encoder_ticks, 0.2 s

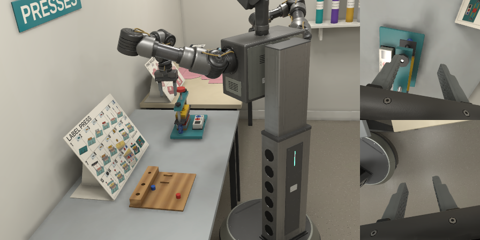R joints 115 45 -118 119 -72 10 111, 460 -315 1001, 0 0 -100, 78 -63 0, 42. L joints 133 59 -124 143 -76 16 -55, 348 362 1050, 0 0 -100, 69 72 0, 62. Torso joints 756. Base. Camera -1297 1191 1759, 80 -43 -43, -51 -86 -9
3356,2562,701,3407,1224,2164,3308,42,3567,2720,637,3670,1184,2235,1427,62,756,0,0,2048

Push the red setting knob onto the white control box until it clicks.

3356,2562,701,3408,1224,2163,3308,42,3484,2789,602,3667,1172,2118,1313,62,755,0,0,2048
